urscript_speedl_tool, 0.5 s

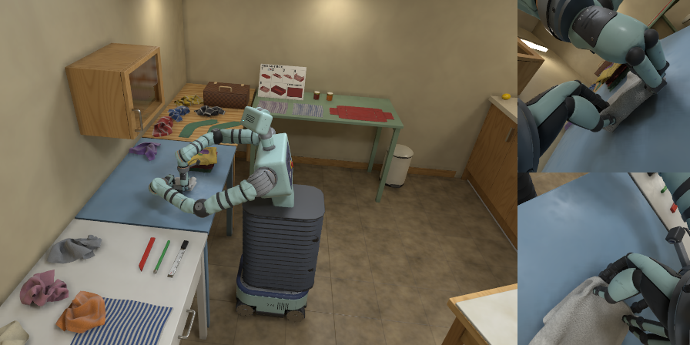R -346 1196 1700, 6 88 47, -10 47 -88, 4, tips 13 31 103, 19 47 105, 4 49 106. L -429 1194 1714, 8 86 50, -13 50 -85, 3, tips 13 -27 104, 18 -44 106, 3 -42 106. Base. Camera 1227, 3 54 84, 100 -5 0

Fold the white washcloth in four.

speedl(in_tool([0.000, -0.001, 0.001, 0.00, 0.00, 0.00]), a=5) # right
rq_move(255) # right
set_thumb([0.000, 0.000, 0.000]) # right
set_index([0.000, 0.000, 0.000]) # right
set_middle([0.000, 0.000, 0.000]) # right
speedl(in_tool([0.000, 0.000, 0.002, 0.00, 0.00, 0.00]), a=5) # left
rq_move(255) # left
set_thumb([0.000, 0.000, 0.000]) # left
set_index([0.000, 0.000, 0.000]) # left
set_middle([0.000, 0.000, 0.000]) # left
set_base([0.000, 0.000, 0.000])
